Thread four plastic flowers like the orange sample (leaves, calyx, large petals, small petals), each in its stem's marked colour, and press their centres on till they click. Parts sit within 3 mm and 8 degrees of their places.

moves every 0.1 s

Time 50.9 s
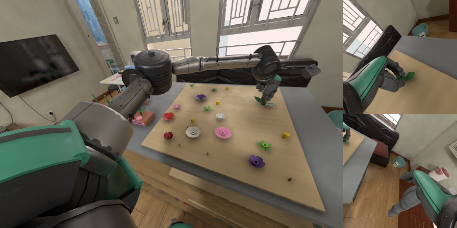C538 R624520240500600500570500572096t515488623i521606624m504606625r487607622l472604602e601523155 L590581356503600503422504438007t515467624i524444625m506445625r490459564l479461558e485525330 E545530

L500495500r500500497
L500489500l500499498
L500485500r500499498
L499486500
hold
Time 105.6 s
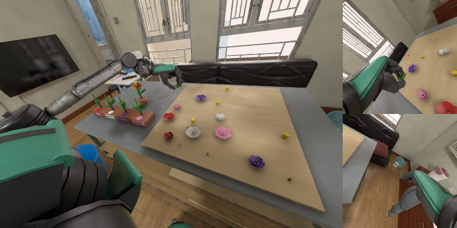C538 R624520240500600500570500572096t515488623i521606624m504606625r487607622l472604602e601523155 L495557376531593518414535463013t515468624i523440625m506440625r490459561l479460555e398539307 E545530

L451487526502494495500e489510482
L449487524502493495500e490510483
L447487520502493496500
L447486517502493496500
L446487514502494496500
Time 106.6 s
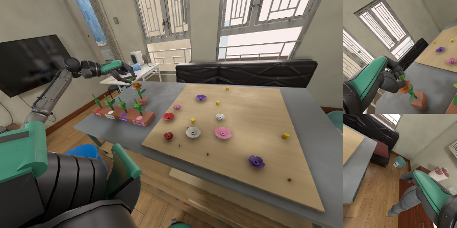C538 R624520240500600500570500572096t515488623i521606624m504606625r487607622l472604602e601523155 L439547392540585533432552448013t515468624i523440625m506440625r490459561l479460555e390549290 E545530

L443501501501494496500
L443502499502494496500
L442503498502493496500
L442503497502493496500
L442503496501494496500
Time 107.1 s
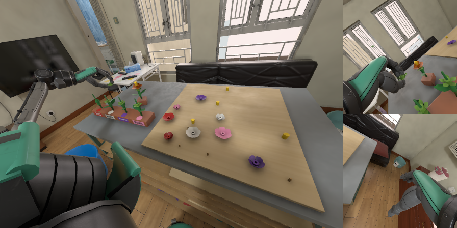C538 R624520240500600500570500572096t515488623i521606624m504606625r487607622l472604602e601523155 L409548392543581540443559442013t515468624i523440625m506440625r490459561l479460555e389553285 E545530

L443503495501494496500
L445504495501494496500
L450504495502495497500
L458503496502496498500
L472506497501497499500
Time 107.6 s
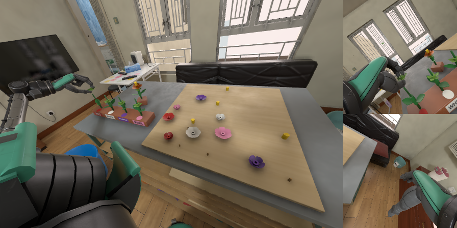C538 R624520240500600500570500572096t515488623i521606624m504606625r487607622l472604602e601523155 L383550389544577546452564440013t515468624i523440625m506440625r490459561l479460555e389552286 E545530

L486508499500498499500
L495506500
hold
L500500500
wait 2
L500502500
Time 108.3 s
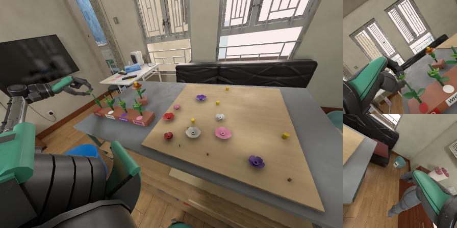C538 R624520240500600500570500572096t515488623i521606624m504606625r487607622l472604602e601523155 L381552389544577546453564439013t515468624i523440625m506440625r490459561l479460555e389552287 E545530

L500504501
L500505501
L500505500
L500505500
L500504500
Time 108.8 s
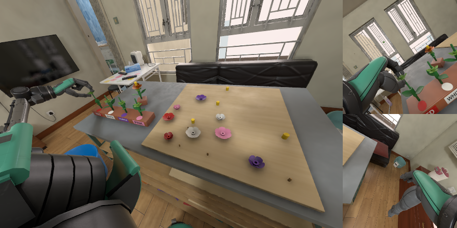C538 R624520240500600500570500572096t515488623i521606624m504606625r487607622l472604602e601523155 L381555390544577546453564439013t515468624i523440625m506440625r490459561l479460555e389553287 E545530

L500504500
L500504500
L500505500
L500507500
L500511499
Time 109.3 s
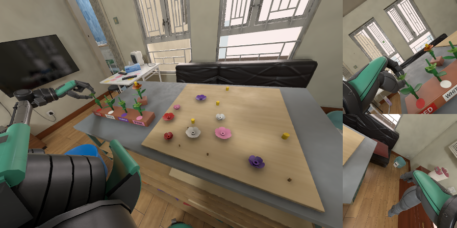C538 R624520240500600500570500572096t515488623i521606624m504606625r487607622l472604602e601523155 L381558390544577547453564439013t515468624i523440625m506440625r490459561l479460555e390554287 E545530

L500515499
L500514500
L500512500
L500508500
L500506500
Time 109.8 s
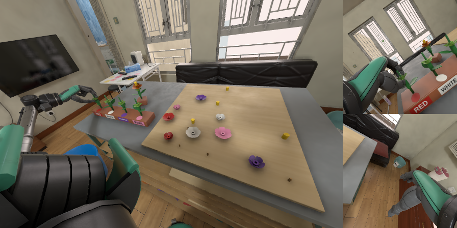C538 R624520240500600500570500572096t515488623i521606624m504606625r487607622l472604602e601523155 L381564390544577546453564439013t515468624i523440625m506440625r490459561l479460555e390557286 E545530

L500503500
hold
hold
Lt501498500
Lt500499500i500501500m500501500
Lt500501500i500499500m500499500
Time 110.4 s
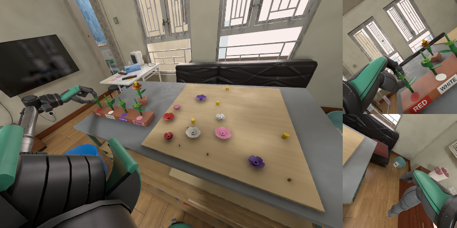C538 R624520240500600500570500572096t515488623i521606624m504606625r487607622l472604602e601523155 L381565390544577546453564439014t515469624i523439626m506440625r490459561l479460555e390557286 E545530

Lt500501500i500498500m500498500
Lt500502500i500498500m500497500
L500500500t500503500i500497500m500497500
Lt500506500i500493500m500493500r500500501l500500501
Lt500511500i500488500m500488500r500500502l500500502
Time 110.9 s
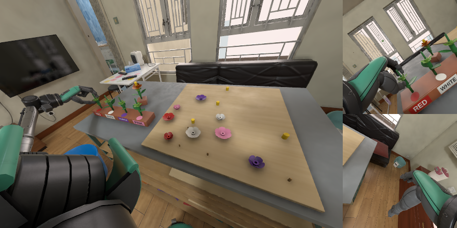C538 R624520240500600500570500572096t515488623i521606624m504606625r487607622l472604602e601523155 L381565390544577546453564439022t515473624i523435626m506435625r490459561l479460555e390557286 E545530

Lt500510500i500489500m500488500r500501503l500501503
Lr500501503
Li500497500r500500502
Lr500500502l501500501
hold
L499498499
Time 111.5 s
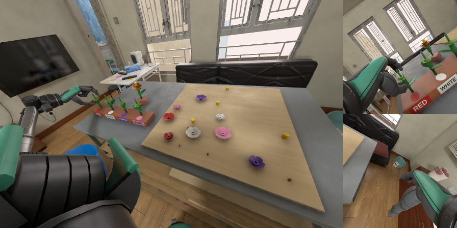C538 R624520240500600500570500572096t515488623i521606624m504606625r487607622l472604602e601523155 L381565390544577546453564439044t515483624i523424626m506424625r490460566l479461559e390557286 E545530

L498495498l500500501
L499488498
L500481499
L504475499500501501500
L510474498500502501500t500503500i500497500m500497500
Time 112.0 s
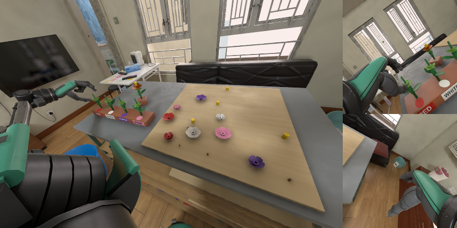C538 R624520240500600500570500572096t515488623i521606624m504606625r487607622l472604602e601523155 L382556389544577546452563439044t515483624i523424626m506423625r490460566l479461560e390555286 E545530

L523478497499504502500t500507500i500493500m500493500
L536483495499506504500
L546486494499508505500
L552486493498509505500
L555490492498510505500
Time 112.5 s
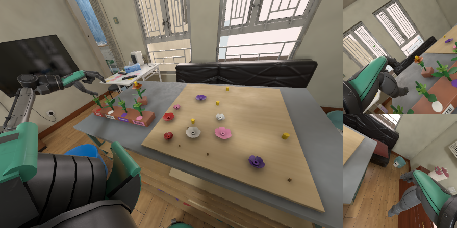C538 R624520240500600500570500572096t515488623i521606624m504606625r487607622l472604602e601523155 L403548386543582539440558444057t515489624i524417626m506417625r490460566l479461560e388554283 E545530

L556494491498510506500
L556499490499510506500
L556502489499511506500
L555504488498511505500
L555504487498510505500
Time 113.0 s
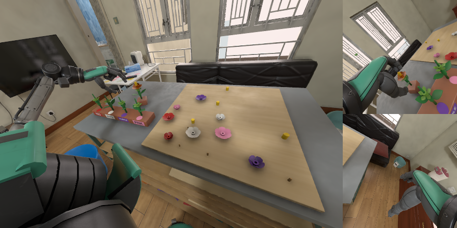C538 R624520240500600500570500572096t515488623i521606624m504606625r487607622l472604602e601523155 L429549380540587530426549454057t515489624i524417626m506417625r490460566l479461560e388553282 E545530

L554506486498510505500e501497506
L554508485498510506500e502499508
L553509483498510506500
L552510482499510506500
L552511480499510506500
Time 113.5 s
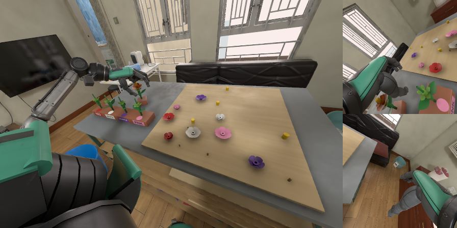C538 R624520240500600500570500572096t515488623i521606624m504606625r487607622l472604602e601523155 L459554370533592520413538469057t515489624i524417626m506417625r490460566l479461560e388551286 E545530

L551511479498510505500
L550512477498510505500
L549513476498510505500e507492519
L549513474499510506500e508491521
L548513473499510506500e509490522
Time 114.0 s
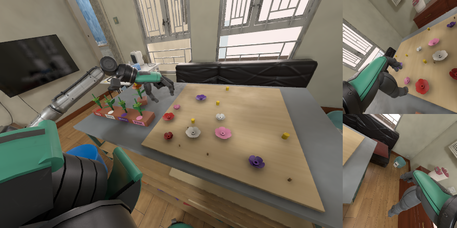C538 R624520240500600500570500572096t515488623i521606624m504606625r487607622l472604602e601523155 L485561357526596511405527484057t515489624i524417626m506417625r490460566l479461560e391545294 E545530

L547513471499510506500e511488524
L546513470498510505500e515488526
L546513469498510505500e517488528
L545513469498510505500
L545513468498509505500
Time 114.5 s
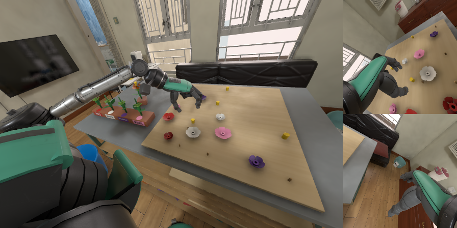C538 R624520240500600500570500572096t515488623i521606624m504606625r487607622l472604602e601523155 L509568341517598504401517501057t515489624i524417626m506417625r490460566l479461560e399539308 E545530

L545513467498509506500
L544513467499510506500
L542513467499510505500
L538511470499508504500
L531510475499506503500
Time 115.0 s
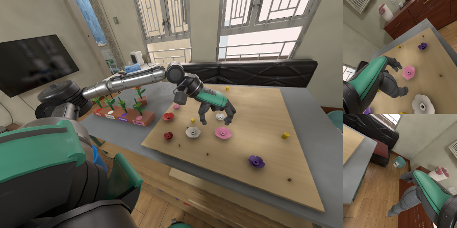C538 R624520240500600500570500572096t515488623i521606624m504606625r487607622l472604602e601523155 L530575324507600500402507516057t515489624i524417626m506417625r490460566l479461560e417532325 E545530

L521510484499504502500e522493513
L511509491499503501500
L504505496
hold
hold
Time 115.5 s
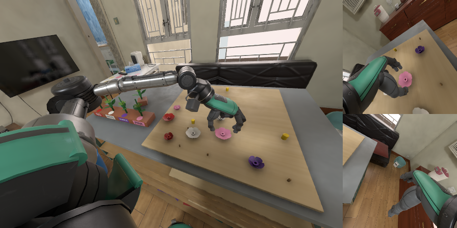C538 R624521241500600500570500572096t515488623i521606624m504606625r487607622l472604602e601523155 L534579321506600499402506520057t515489624i524417626m506417625r490460566l479461560e424531329 E545530

hold
L501504501
L501509502
L501511502
L500511501
L500509500
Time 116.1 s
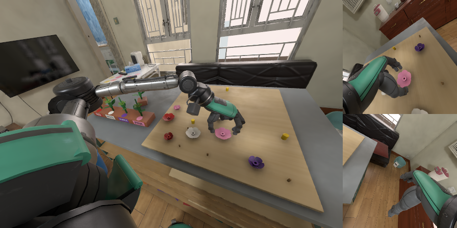C538 R624520241500600500570500572096t515488623i521606624m504606625r487607622l472604602e601523155 L535583322506600498402506520057t515489624i524417626m506417625r490460566l479461560e424532329 E545530

L500506500
hold
L500501500
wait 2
L500500499
L500501499t500496500i500502500m500503500
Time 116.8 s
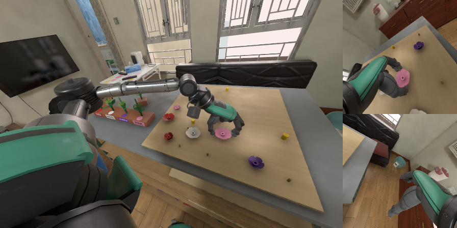C538 R624520241500600500570500572096t515488623i521606624m504606625r487607622l472604602e601523155 L535585321506600499402506520057t515489624i524417626m506417625r490460566l479461560e425533329 E545530

L499501499t500494500i500505500m500505500
Lt500494500
Lt500495500i500505500m500505500
Lt500499500i500501500m500501500
Lt500497500i500501500r500500498l500500498
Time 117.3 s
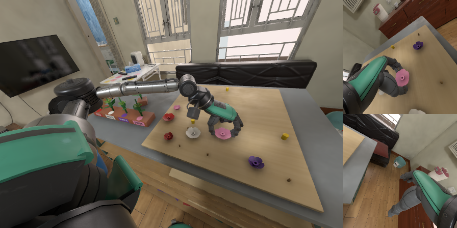C538 R624520241500600500570500572096t515488623i521606624m504606625r487607622l472604602e601523155 L534585321506600499402506520050t515486624i524421626m506421625r490460566l479461560e424533329 E545530

L500499500
L500496500t501496500i500502500m500502500r500500497l501500497
L500492500r500499498
L500487500
L500485499
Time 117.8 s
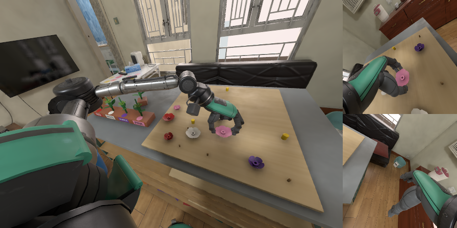C538 R624520241500600500570500572096t515488623i521606624m504606625r487607622l472604602e601523155 L534582321506600499402506520049t515486624i524421626m506421626r490459563l479461557e424532329 E545530

L500489499
hold
hold
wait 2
L495495506500498501500t500496500r500500499l500499499
L489491513501495501500
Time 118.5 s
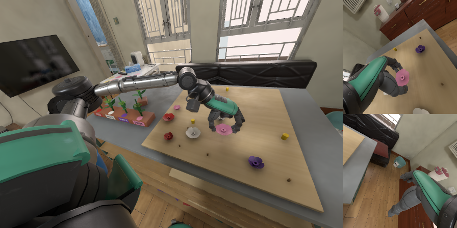C538 R624521241500600500570500572096t515488623i521606624m504606625r487607622l472604602e601523155 L534579322505600499402506519049t515485624i524421626m506421626r490459562l479461556e424532329 E545530

L481488523501491500500
L475488530500488499500
L469486535500486500500
L465485537501485500500
L463484536501484500500
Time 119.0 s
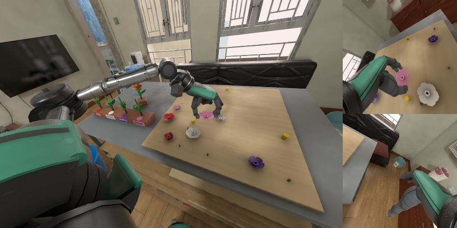C538 R624520241500600500570500572096t515488623i521606624m504606625r487607622l472604602e601523155 L521572338506600501400506498049t515485625i524421626m506421626r490459562l479460556e412534321 E545530

L461484534501483500500e476509479
L459483531500483500500e478510479
L456484529500482500500e479511478
L454482525501482500500e480511477
Re502501501 L452483520501482501500e482512476
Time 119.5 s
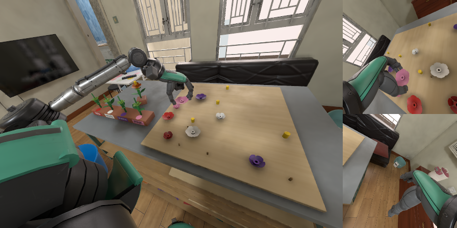C538 R623519240500600500570500572096t515488623i521606624m504606625r487607622l472604602e601523155 L498562353506600504406507467049t515485625i524421626m506421626r490459562l479460556e399537309 E545530

L451483515501483501500e483512475
L450483512501483500500e484511474
L449486508500483500500e485512473
L448485505500483501500e487513473
L449484502500484501500
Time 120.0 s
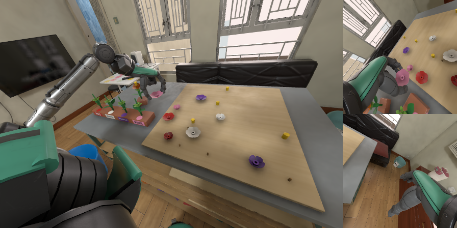C538 R624520240500600500570500572096t515488623i521606624m504606625r487607622l472604602e601524156 L472555360504600506421507440049t515485625i524421626m506421626r490459562l479460556e391545295 E545530

L450484500501484500500
L455490498500486501500
L463494498500489501500
L476500499500493501500t499496499
L486505500500496500500
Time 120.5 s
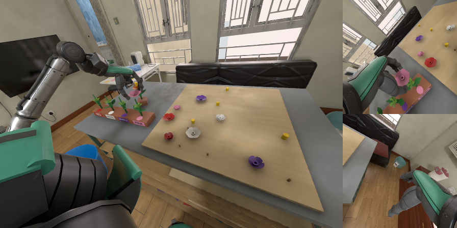C538 R624520241500600500570500572096t515488623i521606624m504606625r487607622l472604602e601524156 L452551360503600508436508424049t515485624i524421626m506421626r490459562l479460556e388549284 E545530

L494505500
hold
L501500500500500501500
hold
hold
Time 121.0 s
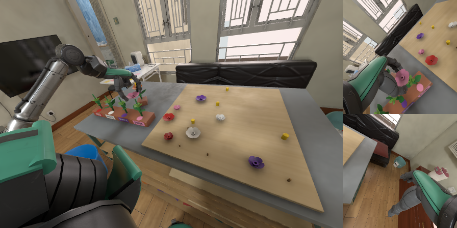C538 R624520241500600500570500572096t515488623i521606624m504606625r487607622l472604602e601524156 L450553360502600508437507423049t514485624i524421626m506421626r490459562l479460556e387550283 E545530

L501501500
L502502501
Le501504502
hold
hold
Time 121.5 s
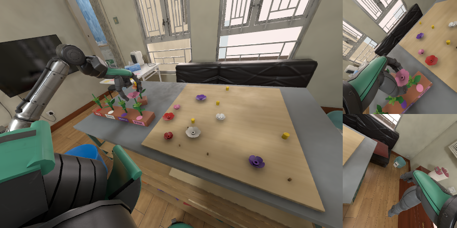C538 R624520240500600500570500572096t515488623i521606624m504606625r487607622l472604602e601524156 L450553360502600508437507423049t514485624i524421626m506421626r490459562l479460556e387550283 E545530

L500499500
Lt501497500
hold
L500502500
L500503500
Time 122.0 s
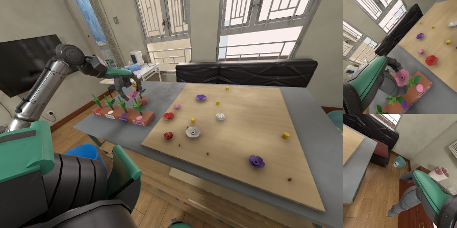C538 R624520240500600500570500572096t515488623i521606624m504606625r487607622l472604602e601524156 L450552360502600508437507423049t515485624i524421626m506421626r490459562l479460556e387550283 E545530

L500504500
L499504500
L499504500
L500505500
L500507500
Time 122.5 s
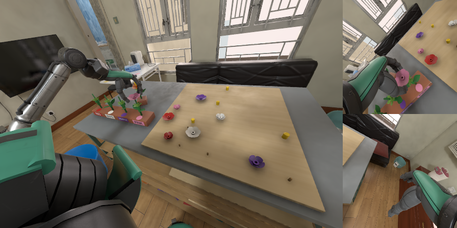C538 R624520240500600500570500572096t515488623i521606624m504606625r487607622l472604602e601524156 L450555360502600507437507423049t515486624i524421626m506421626r490459562l479460556e387550282 E545530

L500511500
L500513500
L500511500
L500508499
hold
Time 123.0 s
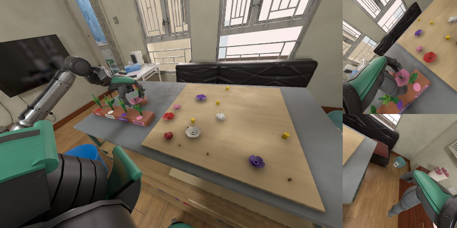C538 R624520240500600500570500572096t515488623i521606624m504606625r487607622l472604602e601524156 L450561360502600507437507423049t515486624i524421626m506421626r490459562l479460556e386551279 E545530

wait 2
Lt500498500i500501500m500501500
Lt500499500i500501500m500501500
Lt500501500i500499500m500499500
Lt500502500i500498500m500498500
Lt500503500i500497500m500497500
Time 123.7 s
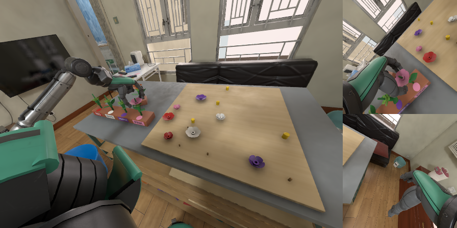C538 R624520240500600500570500572096t515488623i521606624m504606625r487607622l472604602e601524156 L450561360502600508437507423052t515487624i524420626m506420626r490459562l479460556e386551279 E545530

Lt500503500i500497500m500497500
Lm500497500r500500502l500500502
Ll500501502
L500495500l500501503
L501487500r500500502
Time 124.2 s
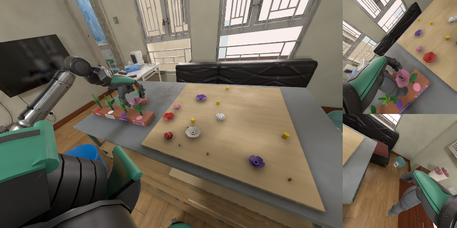C538 R624520240500600500570500572096t515488623i521606624m504606625r487607622l472604602e601524156 L450559360502600508437507423058t515490624i524417626m506416626r490459564l479461558e386551279 E545530

L507479503500501500500
L517477506500502500500r500500502l500500501e506493526
L530484510500504500500
L540497514500506500500
L546509516499507500500
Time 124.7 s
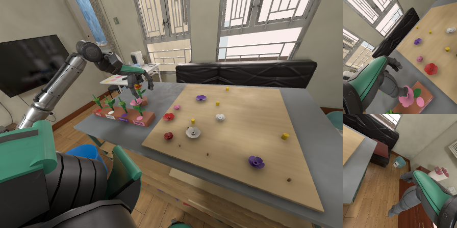C538 R624520241500600500570500572096t515488623i521606624m504606625r487607622l472604602e601524156 L464554365503600507432507427058t515490624i524417626m506416626r490459566l478461559e390546292 E545530

L549515516499506500500
L550518516500506499500
L550519517500507499500
L550518517500507499500
L550518517500507499500
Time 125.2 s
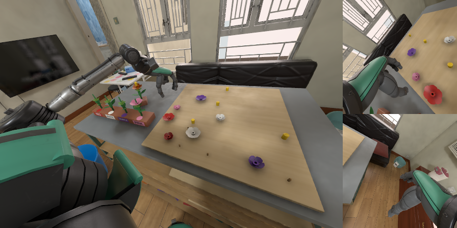C538 R624520241500600500570500572096t515488623i521606624m504606625r487607622l472604602e601524156 L488562372503600505424506435058t515490624i524417626m506416626r490459566l478461560e399538309 E545530

L550518517500507499500
L550518517500507500500
L550518517500507500500
L550519517500507499500
L546518516500506499500
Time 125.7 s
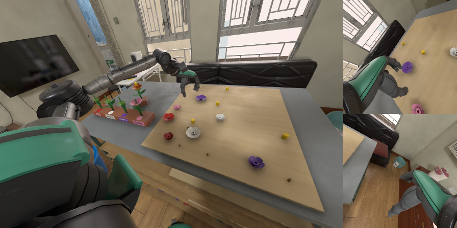C538 R624520241500600500570500572096t515488623i521606624m504606625r487607622l472604602e601524156 L516573381504600503416505446058t515490624i524417626m506416626r490459566l478461560e418532325 E545530

L540516514501505499500e533494518
L530513510501504499500
L518510507
L507508503
L502504501
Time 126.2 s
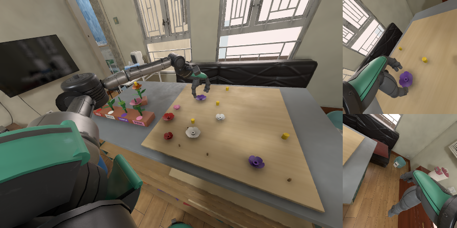C538 R624520240500600500570500572096t515488623i521606624m504606625r487607622l472604602e601524156 L527578385505600503414506450058t515490624i524417626m506416626r490459566l478461560e430531331 E545530

hold
hold
L500504501500501500500
L500510502
L500512502
L500511500
